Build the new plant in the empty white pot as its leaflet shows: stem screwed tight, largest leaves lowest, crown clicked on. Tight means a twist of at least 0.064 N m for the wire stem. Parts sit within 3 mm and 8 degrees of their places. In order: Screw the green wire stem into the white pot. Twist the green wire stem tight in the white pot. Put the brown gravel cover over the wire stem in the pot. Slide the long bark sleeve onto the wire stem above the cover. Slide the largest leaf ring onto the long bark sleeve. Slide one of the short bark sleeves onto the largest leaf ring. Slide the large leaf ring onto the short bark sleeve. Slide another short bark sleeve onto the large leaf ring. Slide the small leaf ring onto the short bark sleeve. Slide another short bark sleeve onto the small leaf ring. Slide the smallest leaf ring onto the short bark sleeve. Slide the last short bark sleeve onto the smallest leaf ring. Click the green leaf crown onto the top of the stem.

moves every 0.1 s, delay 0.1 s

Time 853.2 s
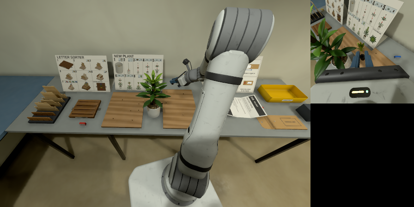C549 R525627407441562552566500575014e538526316

R493453470499502500500
R490454470500502500500
R485456470500502500500
R480460470499503500500
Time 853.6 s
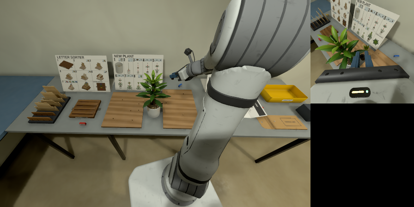C549 R521607394443563553568500573014e531518293

R471467473499503499500
R464475477499503499500
R464487486499503500500
R469496493
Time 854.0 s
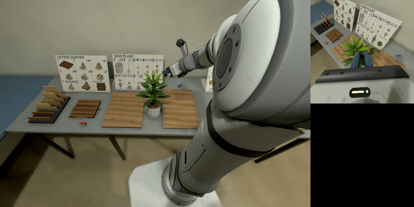C549 R510595385446564555571500570014e524515271

R479500499500501500500
R489501500
R496501500
R498501500
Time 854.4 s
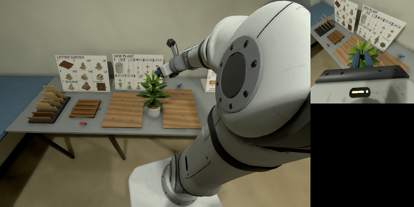C549 R501594383448564556573500568014e524515266

hold
hold
hold
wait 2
R495499505
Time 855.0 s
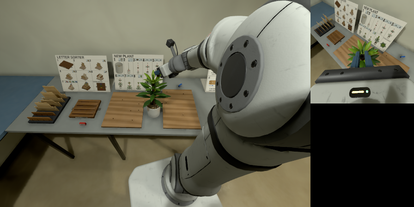C549 R500594383448564556573500568014e524515267

R490499511
R486500515
R485501516
R489504511
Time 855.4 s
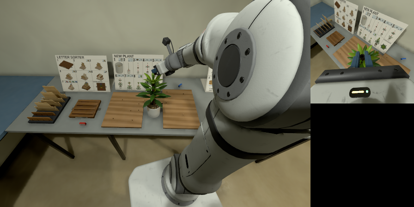C549 R496594388448564556573500569014e524515270

R495508505
R499510501
R500512500
R500516500
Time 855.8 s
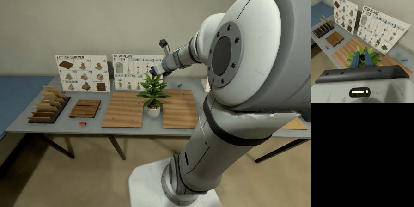C549 R494597390448564556573500568014e524515275

R500519500
R500515500
R500509500500500500511
R500504499
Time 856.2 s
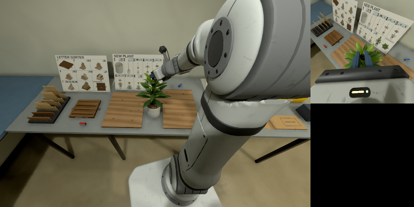C549 R494605390447564556573500569014e524515278

hold
R500500500
hold
hold
R504495496
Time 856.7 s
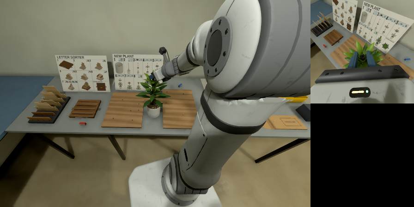C549 R494605390448564556573500569025e524515279

R509490492
R515483488501499501500
R521480489502497502500
R531483496503494504500
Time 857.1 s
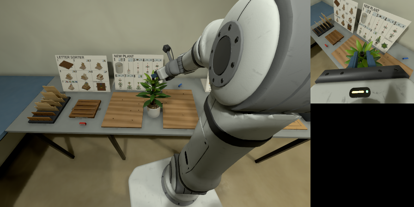C549 R498600386446563556572500569025e524515274

R539491506505492505500
R543505515505492505500
R542516519504493505500
R538527520503494504500
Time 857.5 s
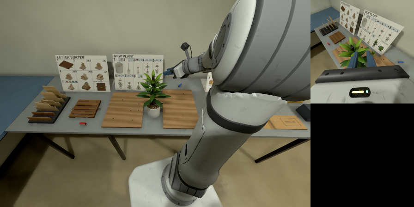C549 R515599389436556553564500577025e526515280

R533534521502496503500
R526540522502497502500
R520543521502497502500
R514546520501497502500
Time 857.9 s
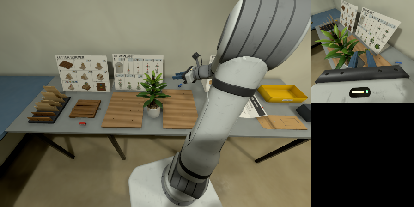C549 R527611397431551551559500580025e537521302

R509548520501498501500
R504549520501498501500
R499549519501498501500
R493549519
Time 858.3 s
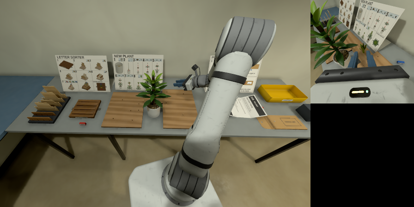C549 R531634406427548548556501583025e547532322

R488549518501499500500
R484547517
R481546516500499500500
R476544515500499500500
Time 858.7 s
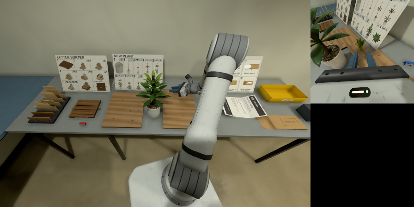C549 R525655414426547547554500584025e550545338

R473543515
R471538514
R471532512500500500500
R476524509
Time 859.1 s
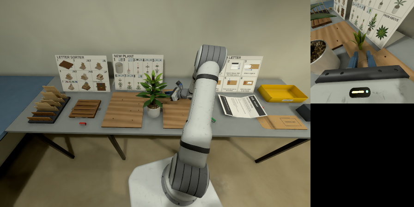C549 R514672420425547547553500585025e547559351

R483516506500500500500
R490509503
R495504502
R497502501
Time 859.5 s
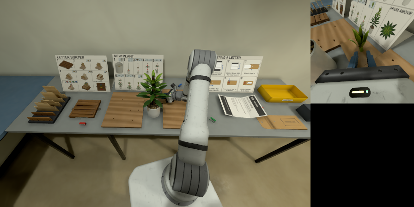C549 R507679422425547546553500585025e542566357

hold
hold
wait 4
R496502502
R492505503
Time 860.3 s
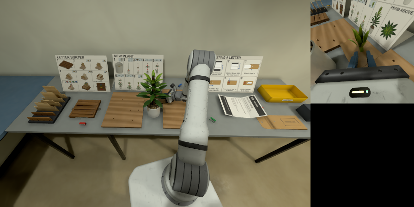C549 R507679423425547546553500585025e541566357

R488507505
R487508506
R487507506
R490507506
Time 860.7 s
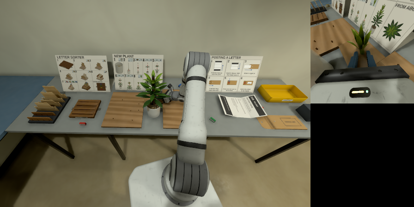C549 R501682425425547546553500585025e539569359

R493504505
R495503503
hold
hold
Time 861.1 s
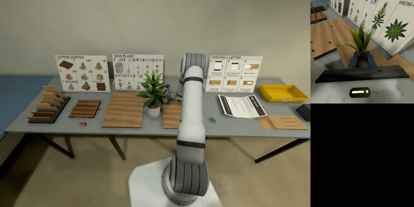C549 R499684427425547546553500585025e536571361

R500499500500500500475
hold
R500500500
hold
hold
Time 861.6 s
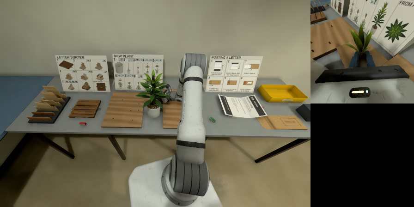C549 R499684427425547546553500585016e536571361

hold
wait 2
R500493500
R501486501
R504481507501504500500
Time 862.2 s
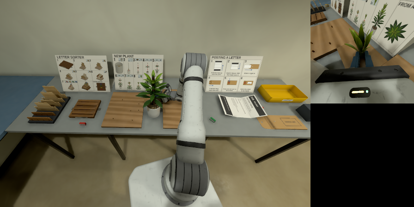C549 R499682427425547546553500585015e536570360

R509480514501509501500
R515484520500514501500
R520487523500517500500
R524488522500519500500
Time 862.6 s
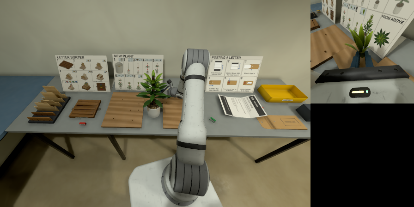C549 R503675433432547557565500576015e536565357

R527487520501519500500
R531484515501519500500
R535480510501518500500
R537472501500516500500
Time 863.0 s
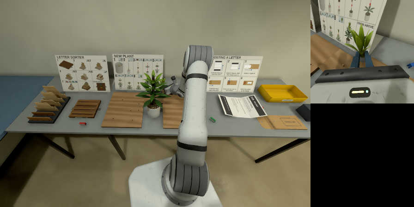C549 R516669441450546574583500556015e536560354

R538466493500514500500
R534460486500510500500
R528459481500506500500
R522457478
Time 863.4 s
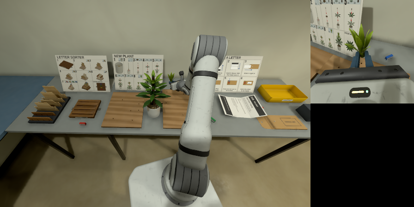C549 R531654437464546581592500540015e540549345

R518456476500500500500
R513455475500498500500
R508455474500496500500
R503455473500494500500
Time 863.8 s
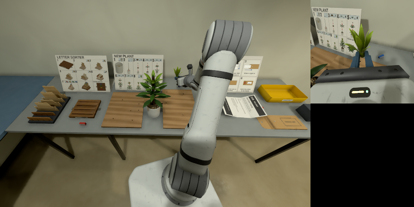C549 R537638428465546582592500540015e541535329

R499455472500493500500
R493456471499491500500
R487456471499489500500
R480459471500488500500
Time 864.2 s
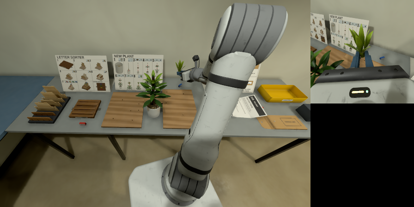C549 R536616415456546577587500550015e539524311

R473462471500487500500
R465467473499485500500
R459473475499484500500
R456481479500484500500
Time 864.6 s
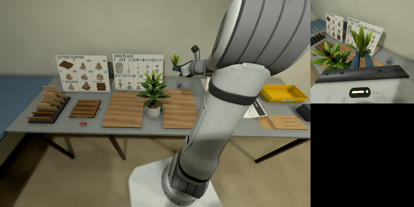C549 R524601403442547567576500565015e533518295

R457487482500485500500
R465493488499488500500
R475497493500492500500
R485499496500495501500
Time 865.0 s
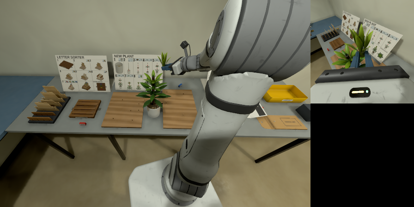C549 R508596397431547555562500578015e529517289

R492500497
R497500499500499500500
hold
hold
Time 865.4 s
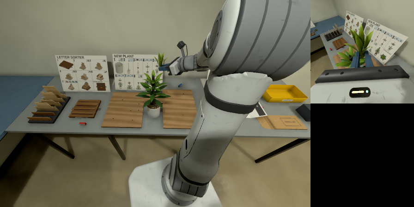C549 R505596396429547553560500580015e528517289

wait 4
R494500495
R488500491
R482499486
R480500484
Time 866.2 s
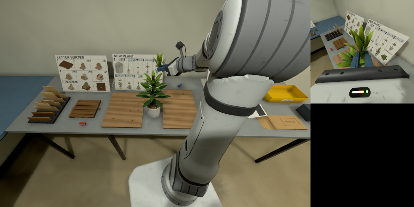C549 R503596394429547553560500580015e527516287

R482503486
R487505490
R494507495
R498508498
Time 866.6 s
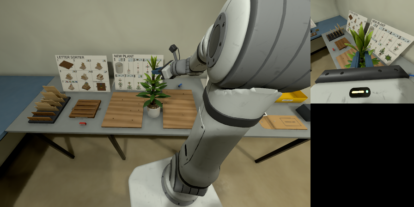C549 R496597389429547553560500580015e526516282

R500508500
R500508500
R500507500
R500506500
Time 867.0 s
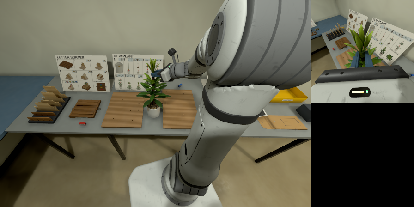C549 R495601388429547553560500580015e526516284

R500504500
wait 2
R500501500
R500500500
R500499500
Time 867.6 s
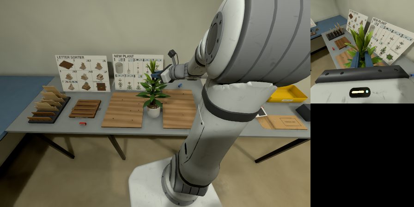C549 R495602388429546553560500580015e526516285

hold
hold
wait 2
R500499500500500500515
R500500500
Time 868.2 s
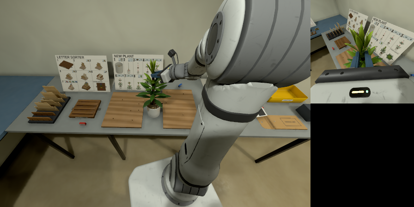C549 R495602388429547553560500580015e526516285

hold
hold
hold
hold
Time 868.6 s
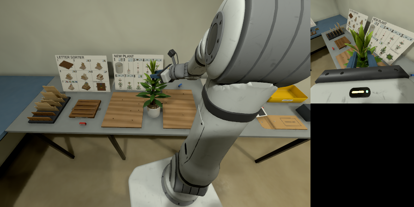C549 R495602388429547553560500580030e526516285

R503499498
R507496495
R510492492
R512490490
R516487489
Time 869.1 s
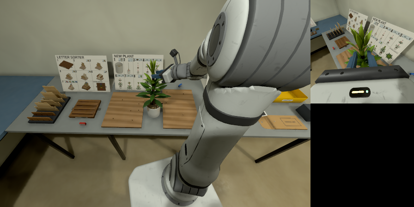C549 R497600386429547553560500580030e526516282

R519483487
R521480485
R521479484
R517482487
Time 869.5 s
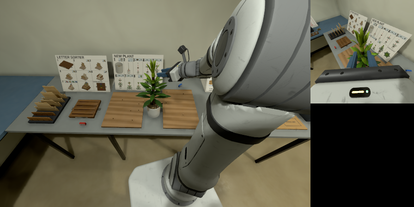C549 R505593381429547553560500580030e525515274

R512487491
R506493495
R503498498
hold
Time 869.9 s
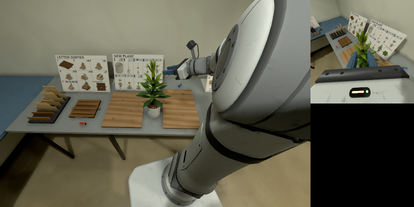C549 R511588377429547553560500580030e523515269

hold
hold
hold
hold
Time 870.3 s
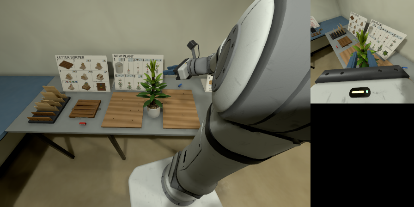C549 R511588376429547553560500580030e523515269

hold
hold
hold
hold
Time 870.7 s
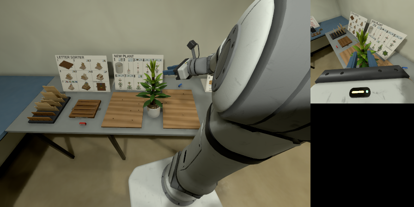C549 R511588376429547553560500580030e523515269

done
